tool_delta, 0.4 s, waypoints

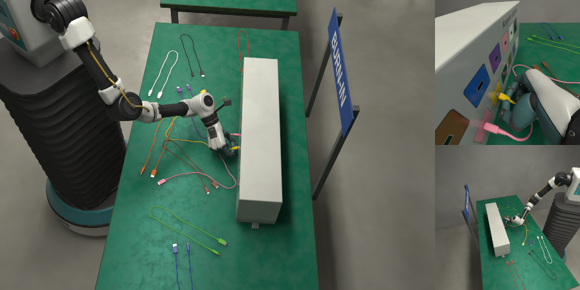R 105 1317 898, 64 77 -6, -10 1 -99, 0, tips 19 34 106, 19 54 108, 6 45 62, -10 44 56, -22 42 50. Base. Camera 1344, 3 82 57, 100 -3 0

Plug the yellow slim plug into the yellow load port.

R501501498500489497499t504522485i507475478m500500501r500500500l500500500
